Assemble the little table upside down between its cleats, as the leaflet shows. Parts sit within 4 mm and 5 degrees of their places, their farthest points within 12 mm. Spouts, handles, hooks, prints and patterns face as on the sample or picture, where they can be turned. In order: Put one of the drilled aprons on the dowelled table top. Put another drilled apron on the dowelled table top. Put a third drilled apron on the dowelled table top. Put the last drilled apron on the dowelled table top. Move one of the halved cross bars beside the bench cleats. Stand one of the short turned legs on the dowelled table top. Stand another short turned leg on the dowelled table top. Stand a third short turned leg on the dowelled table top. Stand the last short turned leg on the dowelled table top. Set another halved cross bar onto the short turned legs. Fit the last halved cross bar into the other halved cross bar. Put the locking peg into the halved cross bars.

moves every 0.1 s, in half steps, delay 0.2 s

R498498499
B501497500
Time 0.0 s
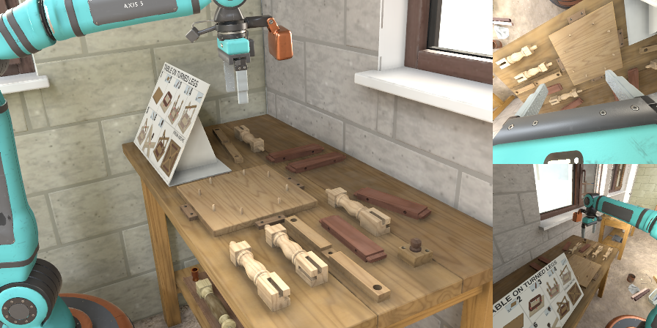C523 R492573511500600500474500597110

B502489500
B504478500
B506467500
B508457500
B509449500
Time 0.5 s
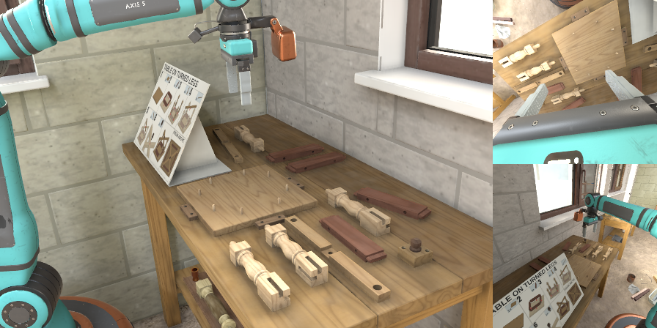C523 R495573506500600500474500597110

B511441500
B512436499
B512432499
B512431499
B513431500
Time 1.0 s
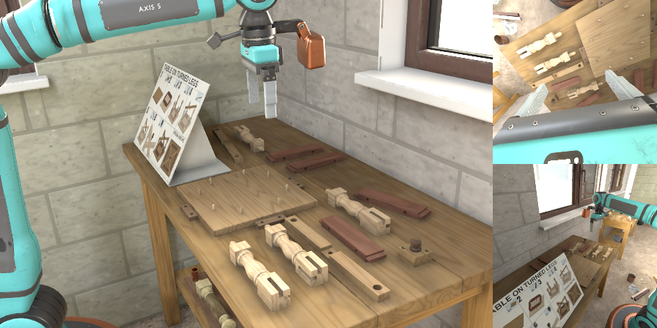C523 R508574479500600500474500597110

B513433500
B512437500
B510443500
B509450500
B507459500
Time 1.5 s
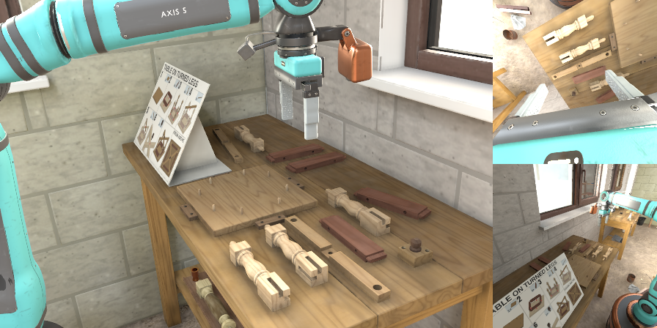C523 R523574447500600500474500597110

B506469499
B504480499
B502490500
hold
hold
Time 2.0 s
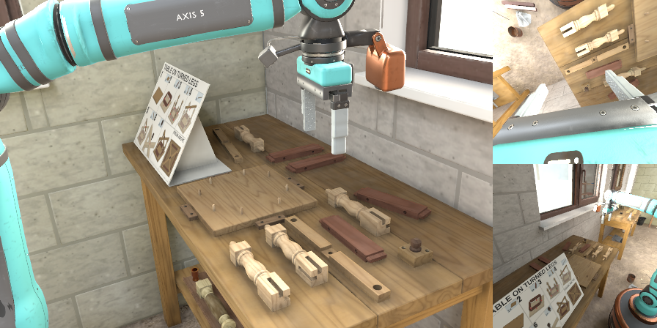C523 R530574431500600500474500597110

hold
hold
E500501
E496517
E489544
E482574
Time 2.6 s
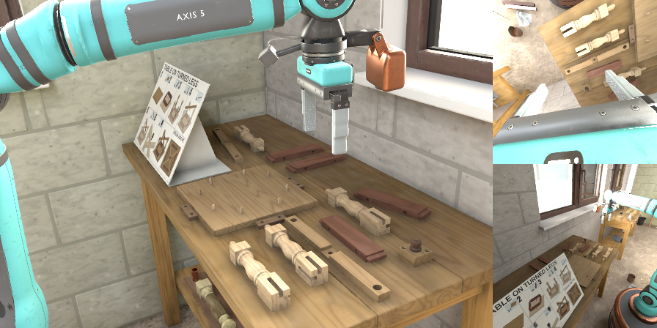C523 R530573432500600500474500597110

E478591
E480585
E486558
hold
hold
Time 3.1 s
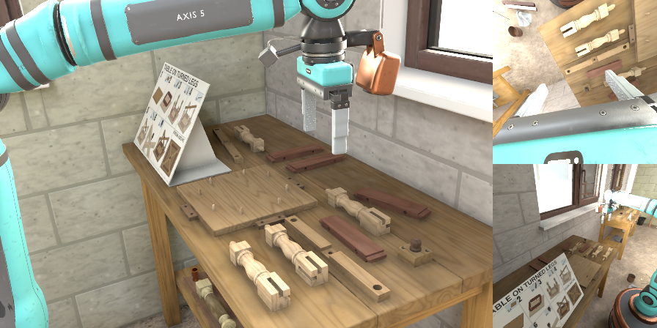C523 R530573432500600500474500597110

hold
hold
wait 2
R513512522499506496500
R529530545498512491500
R549552573496522484500
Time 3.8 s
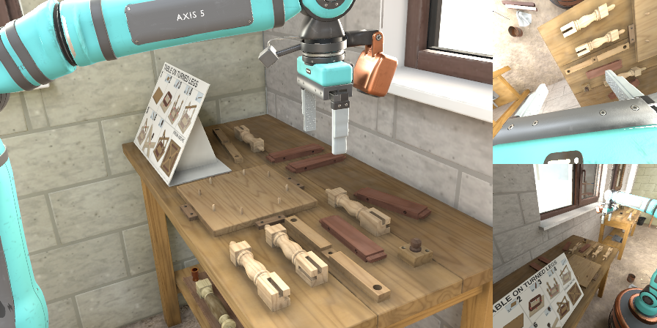C523 R530573432500600500474500597110

R562566591493530478500
R571574601493538474500
R575578606493542470460
R576580607494544469460
R576580608492544469460
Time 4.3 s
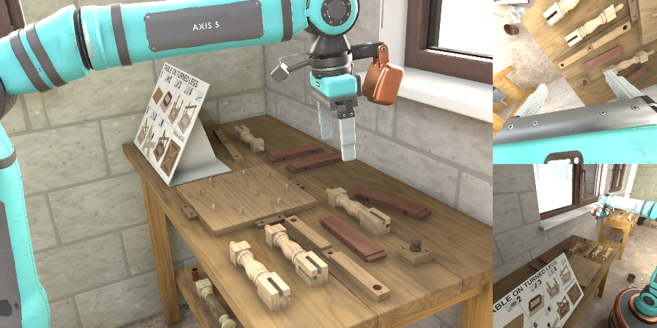C523 R539583444509600496488505599110

R577580608492542470480
R576580607492542468500
R576580607492542469500
R575580606492542469500
R574580605492542469500
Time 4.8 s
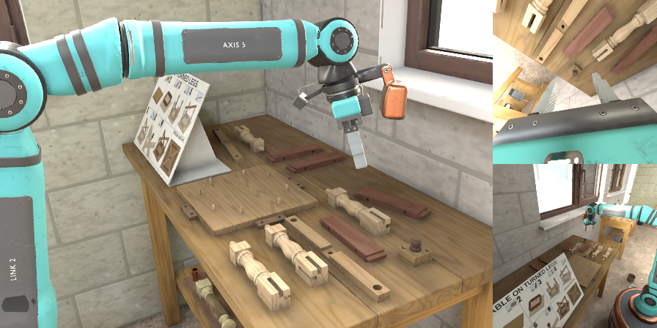C523 R554598464525596485519510598065

R574580604492542469500
R572580603492544469500
R572582603492544468500
R570584601493544470500
R568584597493542469500
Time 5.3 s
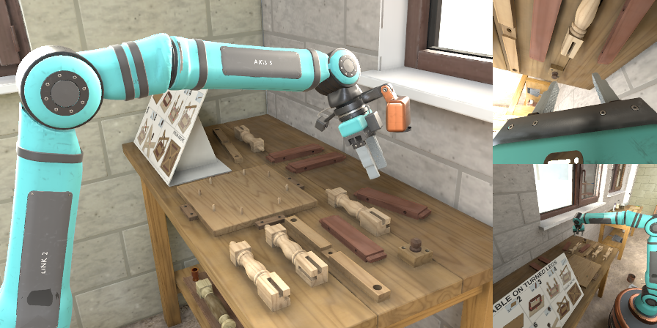C523 R570616487538587469550508586065

R559580586493536473500
R548572569494530477500
R532548544
R515526521
R504508507500504497500
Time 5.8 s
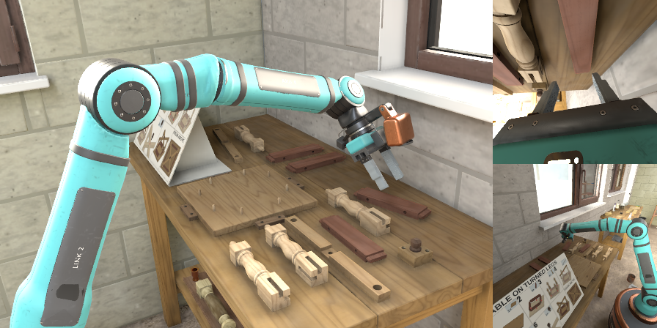C523 R581630503543578456570502572065

R500500500
hold
hold
hold
hold
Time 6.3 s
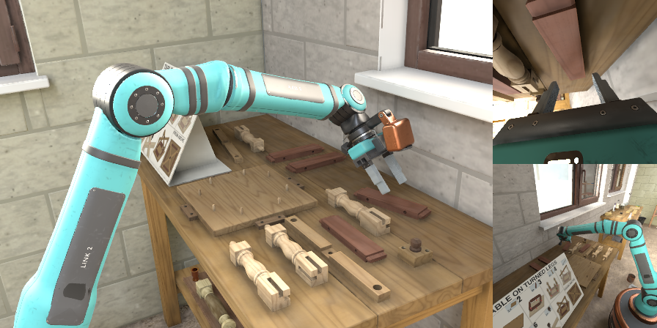C523 R583634506544577453573500568065

R498496496
R498494496
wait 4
R499512499
R500528500501500499500
R500544500
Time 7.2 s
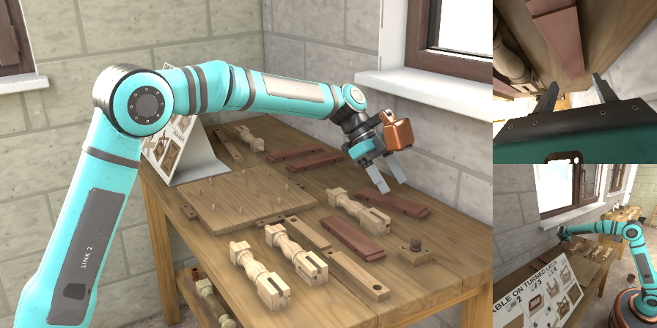C523 R583634506544577453573500568065

R500550500
R499542499
R499532499
R499516499
hold
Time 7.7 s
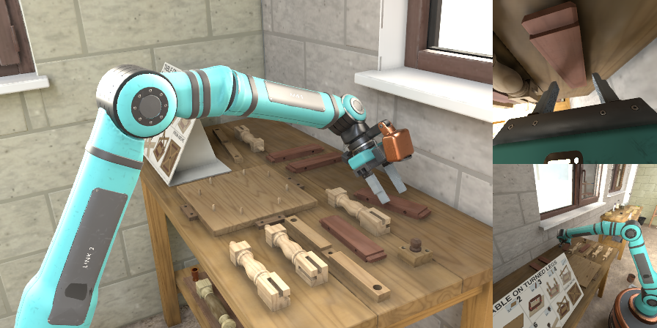C523 R583642506544577453573500568065

hold
R497498497500500500468
hold
hold
hold
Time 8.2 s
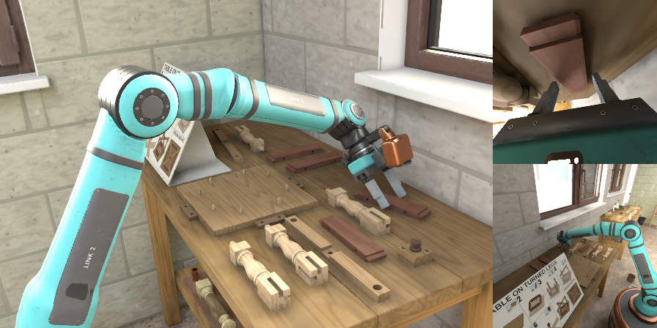C523 R583644506544577453573500568056

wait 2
R499472499503494500500
R496446496506488500500
R483420489510476498500
R464410479515466496500
R442420469518458496500
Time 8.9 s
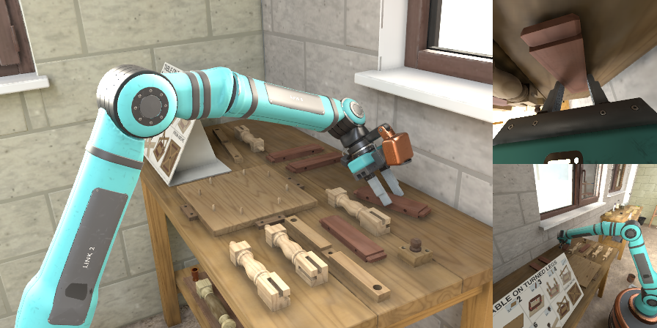C523 R583641506545577455572499570044

R425436460520454496500
R412458452520454497500
R405476447521454495500
R399486449520454495500
R393492452520454496500
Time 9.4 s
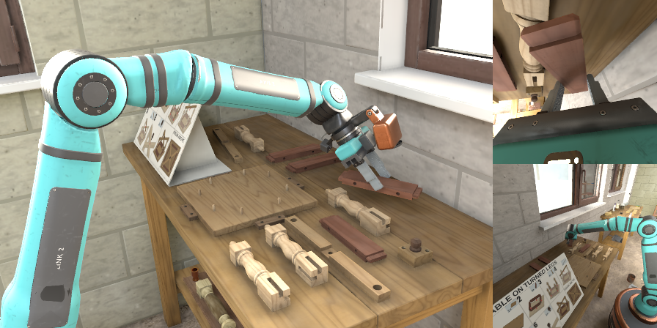C523 R571627500556580479549488587044

R389494462520454495500
R386496470520454497500
R382496484522454495500
R379496495522454497500
R377496508522454496500
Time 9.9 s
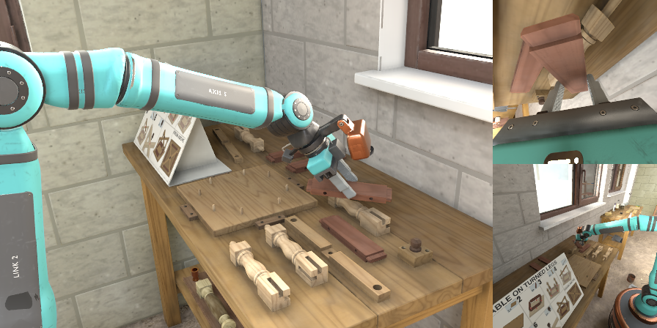C523 R553626492561579505523477594044

R376496521520452496500
R378496531520452495500
R378498537520452496500
R379504539520452498500
R381512540521454497500
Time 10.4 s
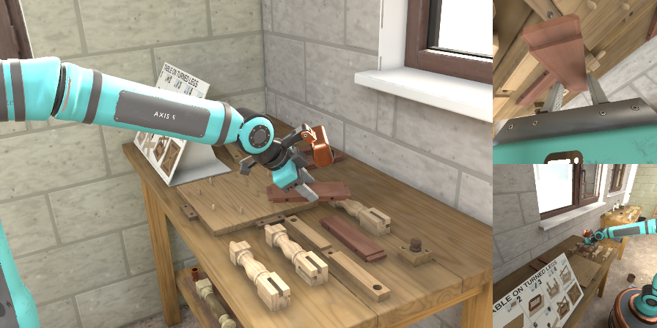C523 R530626494557575534493464593044

R398526536519458498500
R422536528515466498500
R451532519511476499500
hold
hold
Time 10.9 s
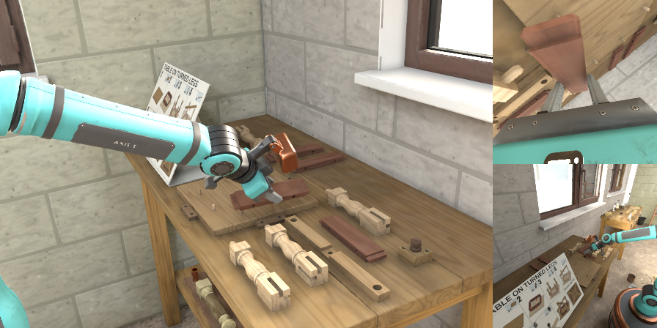C523 R508631501545568558465453581044

hold
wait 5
R499498502
hold
hold
R498498499
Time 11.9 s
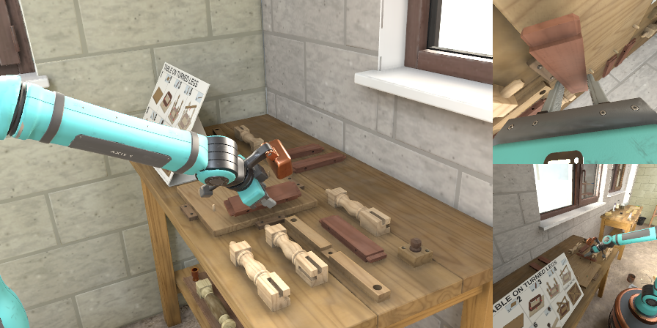C523 R506633502542567561462451579044

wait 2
R497508496
R497518496
R497524496
R499520497500500500510
R498512499500500500509
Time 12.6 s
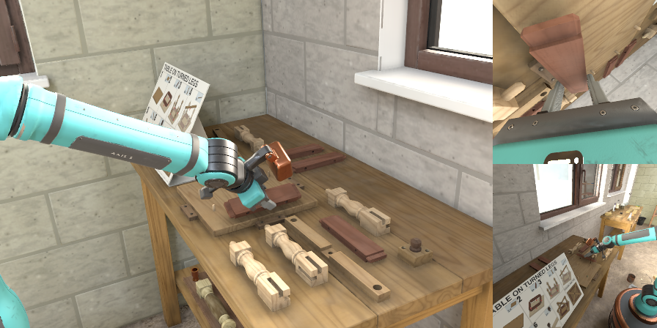C523 R506634502542567561462451579044

hold
hold
R498500499498500499500
R497498501487500496500
R496496503474500490500
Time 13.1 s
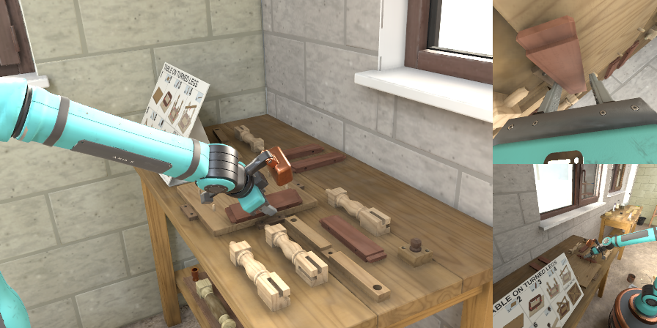C523 R506637502542567561462451579053

R494498508464500483500
R493500510461500479500
R490506515461500479500
R491510520461500479500
R491512520462500482500
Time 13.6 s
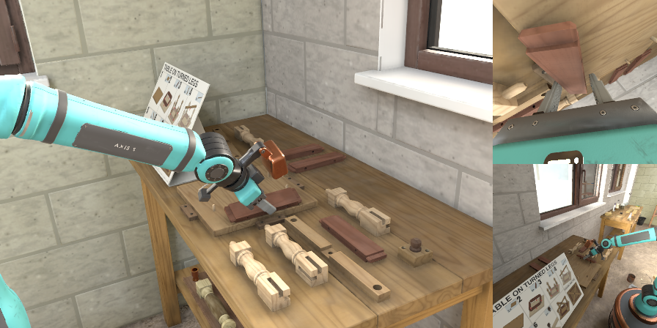C523 R505637503547573549459470586053

R491512520467500482500
R493508514472500484500
R495504511479500488500
R501500498486500491500
R507496481493500497476
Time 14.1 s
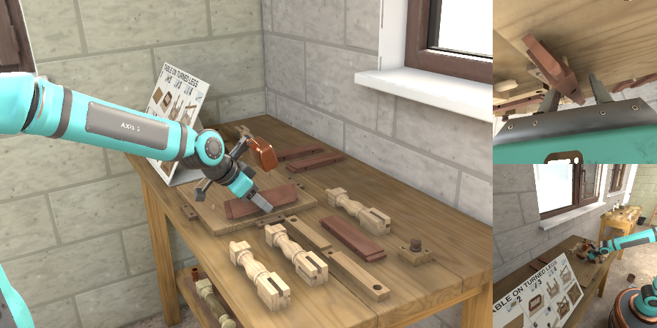C523 R504640506556577531457495590053

R510492474
R510486474
R505486485500500500478
hold
hold
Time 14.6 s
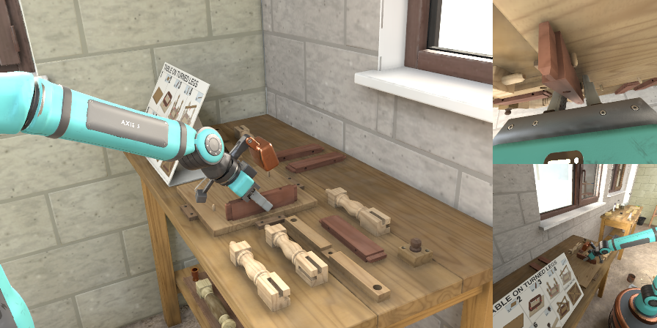C523 R505639504558577528457500590019

hold
R499492497
R499478497
R498464499
R496462505
R492466512
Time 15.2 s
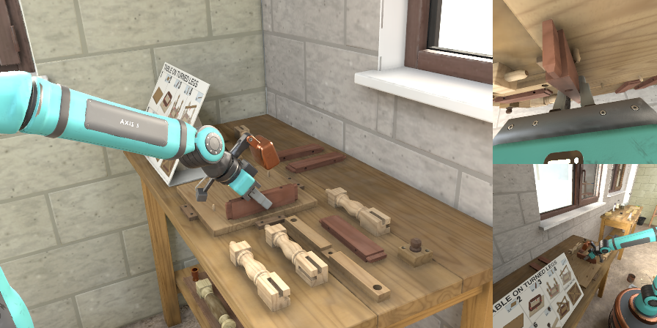C523 R506638503558577528457500590016

R490480515
R490490517
R491496514
hold
hold
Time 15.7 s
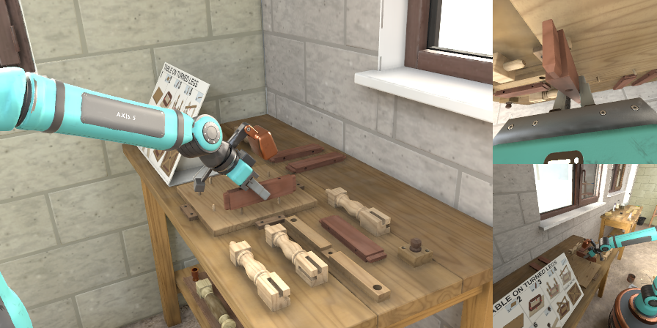C523 R505633505558577528457500590016

hold
hold
R498504499
R497512501
R497520501
R497524501
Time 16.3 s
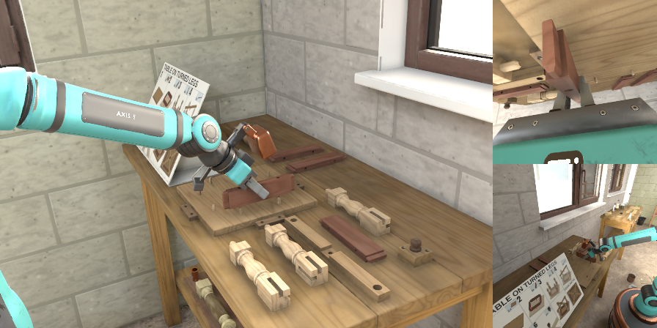C523 R504633506558577528457500590016

R498528499
R498534499
R498542499
R498550499
R498544499
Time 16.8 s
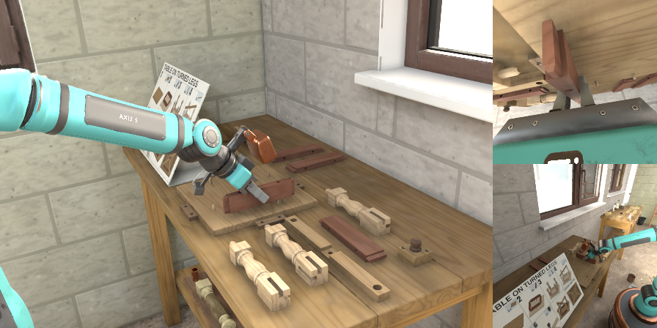C523 R504637506557577528457500590017

hold
R498528499
hold
hold
R498512499
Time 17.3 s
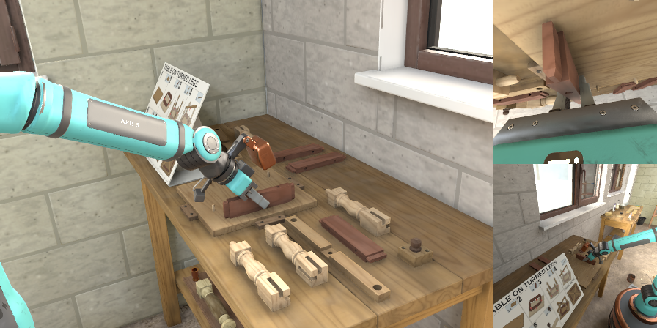C523 R504640506558576528457500590017

R498504499499500502513
R498500499
hold
hold
hold
R498496499
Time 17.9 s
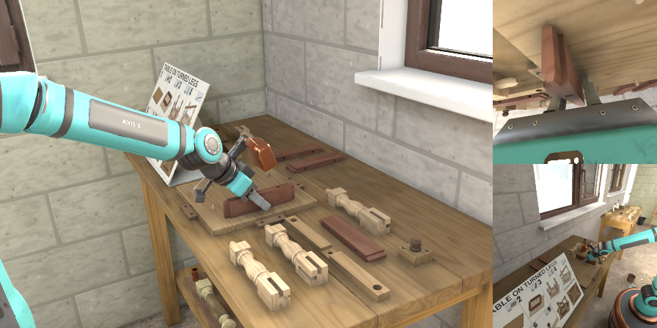C523 R504641506558577528457500590029

hold
hold
R498470499
R500438500500500500536
R500400500
R504380506
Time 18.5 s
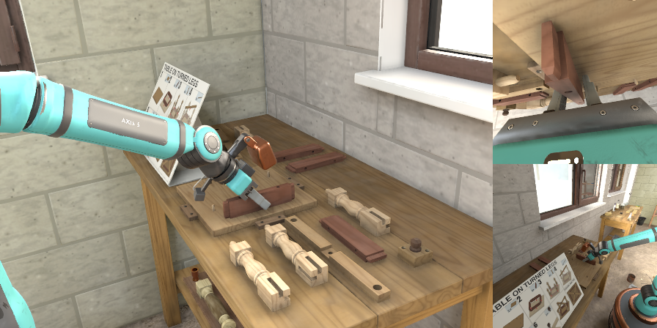C523 R504639506558577528457500590029

R518380533
R535396561
R553424592
R565448609
R569466620
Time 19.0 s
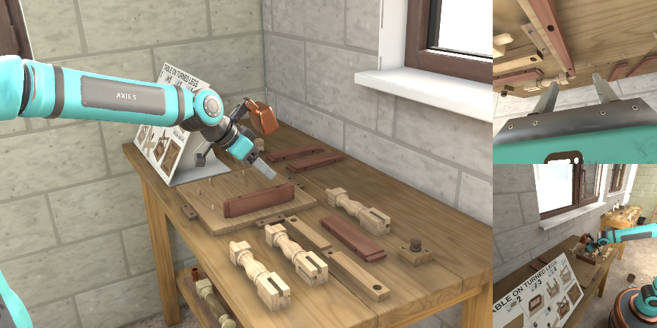C523 R507618512557577528457500590065

R573476621501500498500
R571484625
R571490625
R574496624
R574500624
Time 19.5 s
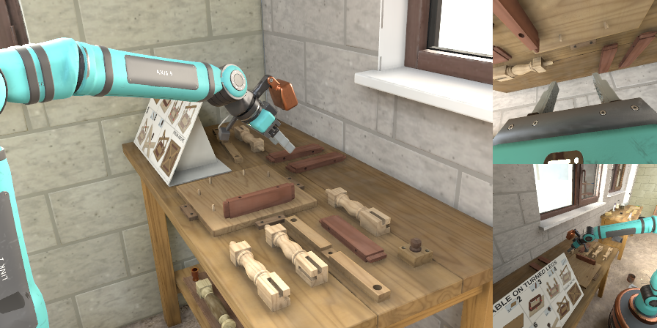C523 R521613535558577527457500590065

R574508624
R573514621
R571526620
R568538617
R562558607
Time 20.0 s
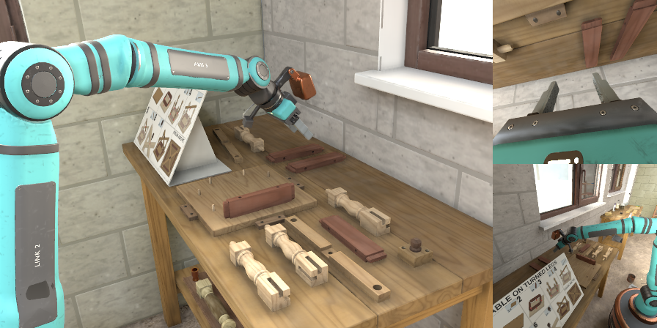C523 R535614559558577527457500590065

R555578593
R540588565
R525586541
R511562519
R504534506
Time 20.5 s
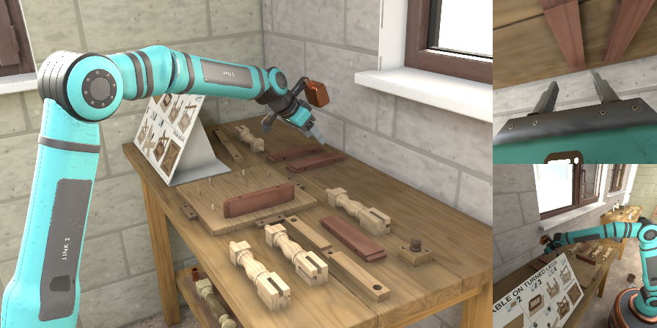C523 R546627577558577527457500590065

hold
hold
hold
hold
hold
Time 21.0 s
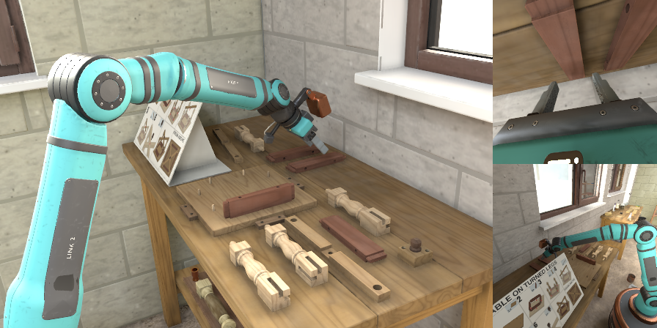C523 R547634579558577528457500590065

hold
hold
R500494496
hold
hold
R499496497
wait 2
R498512499
R497526501
R497542501
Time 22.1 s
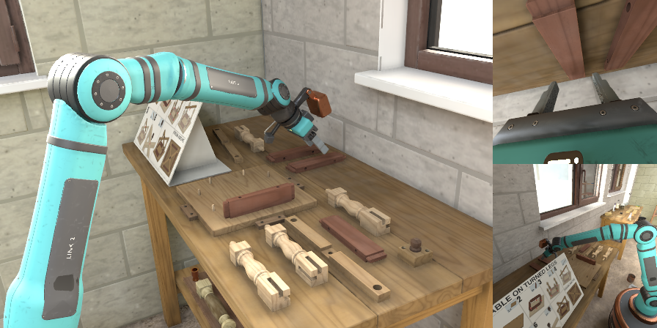C523 R547634579558577528457500590065

R498546499
R499540497
R499530497
R499516497
hold
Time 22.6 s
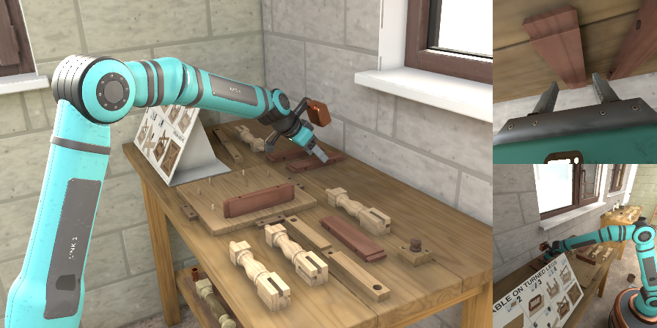C523 R547641579558577528457500590065

hold
R498498499500500500468
hold
hold
hold
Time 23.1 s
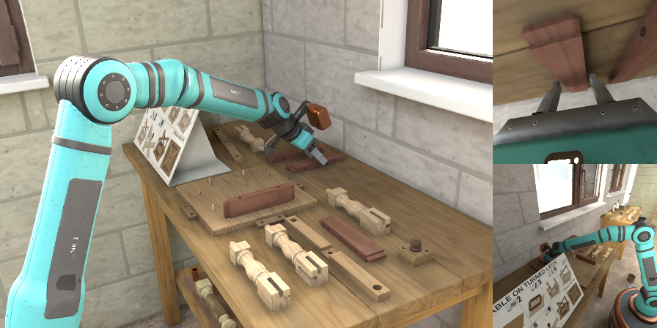C523 R547643579558577528457500590044

R499498497
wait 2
R492472494504500502500
R481448489507500503500
R452430475513500506500
R422426460519500507500
R398440449522500510500
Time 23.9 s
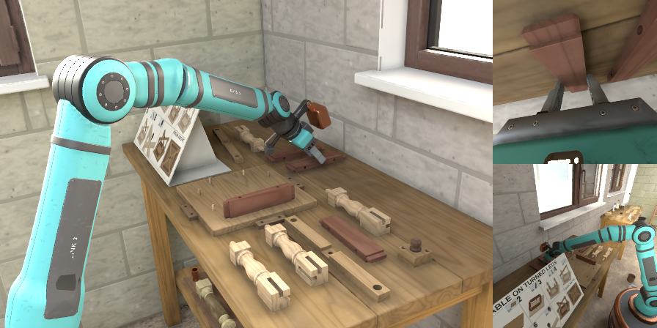C523 R546641579557577529457499590044

R384452442523500511500
R378466439525500512500
R375476438525500512500
R373482437525500512500
R371486436525500512500
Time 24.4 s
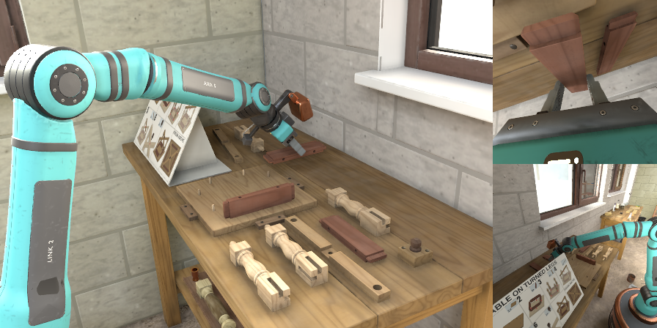C523 R529630570553575539457484589044

R371488436524500514500
R371492436524500514500
R374496435524500514500
R377504437523500511500
R392516444522500510500
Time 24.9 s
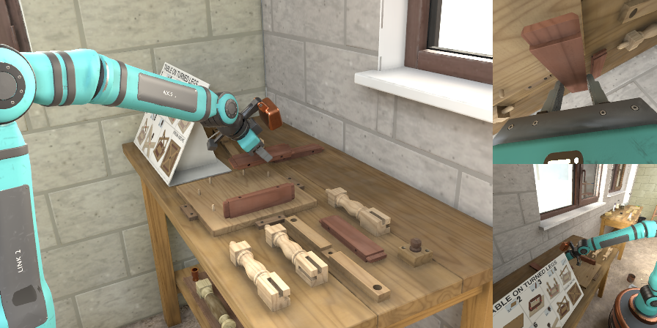C523 R502628557547571552460464584044

R412526456518500509500
R445524472
hold
hold
hold
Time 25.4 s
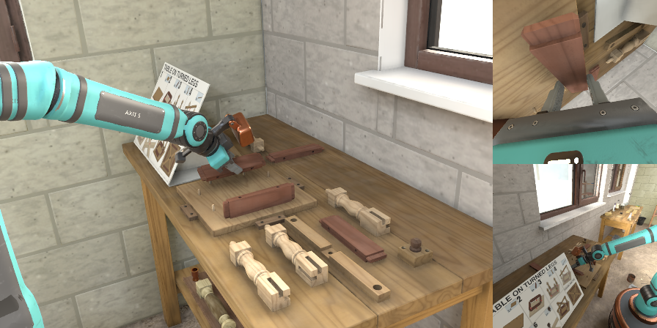C523 R485631549543567561462452579044

R496498498
hold
R496498498
R497508496
R497518496
R497522496
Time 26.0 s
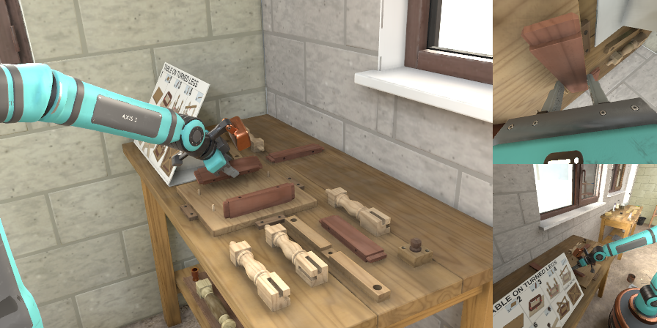C523 R484632548542567561463452579044

R498520499500500500510
R498512499500500500509
hold
hold
R496498498498500499500
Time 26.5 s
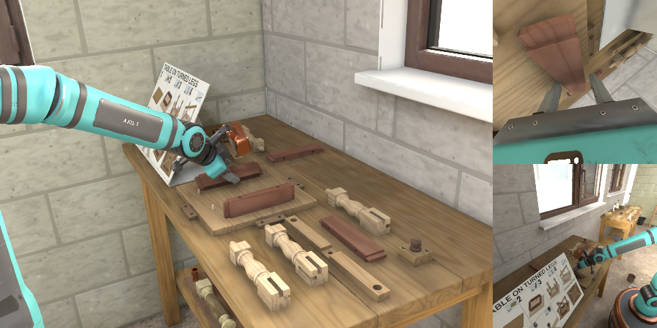C523 R484636548542567561463452579053

R496498500489500495500
R496498503480498491500
R495500506469498485500
R495502511464500483500
R492506516459500480500
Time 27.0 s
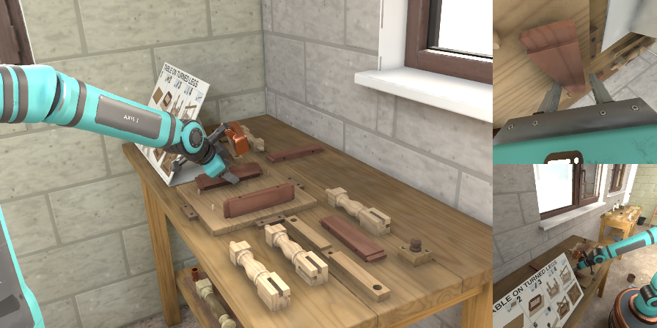C523 R483637548544569557461457582053

R491510518459502480500
R490512520461500479500
R491512518465500481500
R493508514470500484500
R493506510477500489500
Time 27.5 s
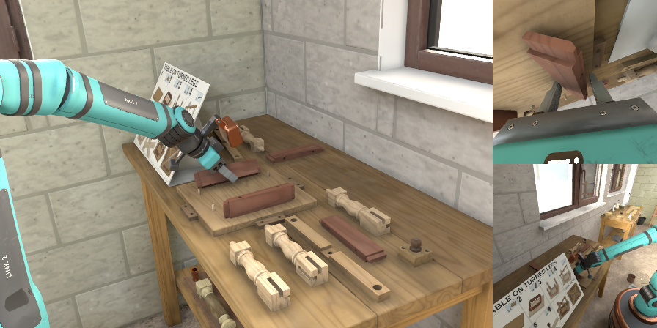C523 R482639552554576536457488590053

R498502499486500493500
R506496483
R510492474496500498476
R511488472
R507486481
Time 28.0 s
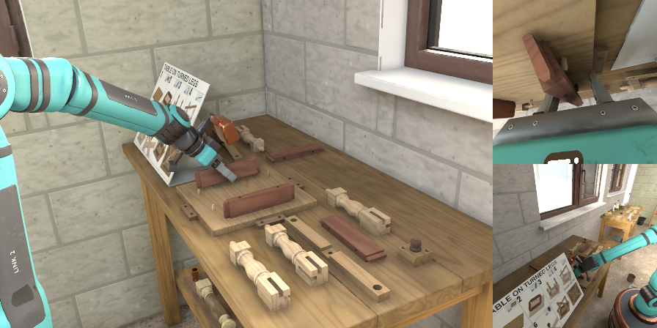C523 R482640552558577528457500590049

hold
hold
hold
R499496497500500500478
hold
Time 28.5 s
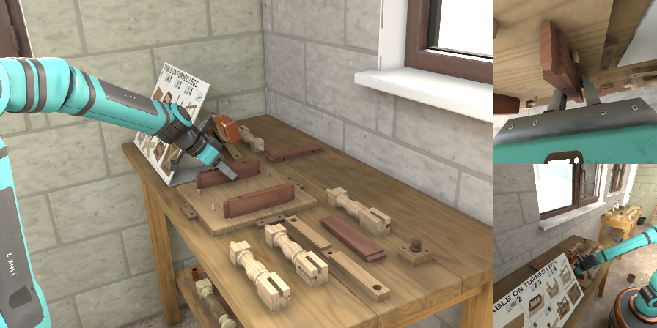C523 R483639550558577528457500590029

hold
hold
R499488497
R499472497
R497462501
R495462506
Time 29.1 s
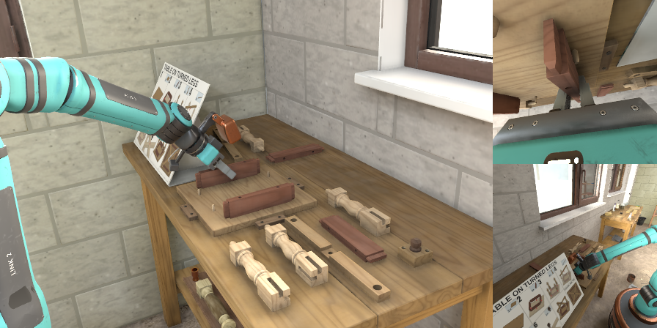C523 R483638549558577527457500590016

R491472514
R490484517
R490492515
hold
hold
